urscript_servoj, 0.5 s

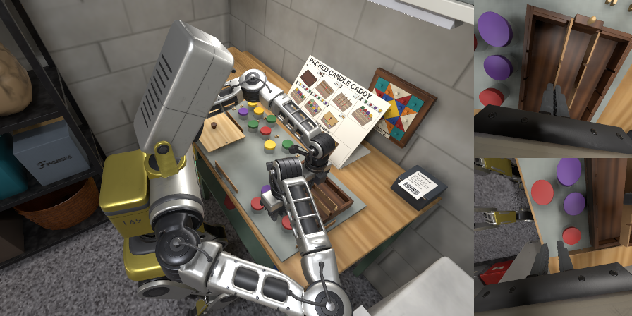R joints 89 36 -76 125 -83 101 -19, 325 -102 119, 0 0 -100, 95 31 0, 18. L joints 106 8 -111 78 -70 76 -7, 473 -2 72, 0 0 -100, 95 31 0, 2. Torso joints 356. Base. Camera 117 -467 818, 15 65 -74, 97 -23 -1
servoj([1.5495, 0.6359, -1.3315, 2.1789, -1.4512, 1.7697, -0.3345]) # right
rq_move(214) # right
servoj([1.8470, 0.1373, -1.9325, 1.3689, -1.2290, 1.3250, -0.1147]) # left
rq_move(250) # left
set_torso([0.356])
set_base([0.000, 0.000, 0.0000])

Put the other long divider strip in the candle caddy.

servoj([1.8497, 0.1455, -1.9349, 1.3988, -1.2348, 1.3157, -0.0948]) # left
rq_move(255) # left
set_base([0.000, 0.000, -0.0001])
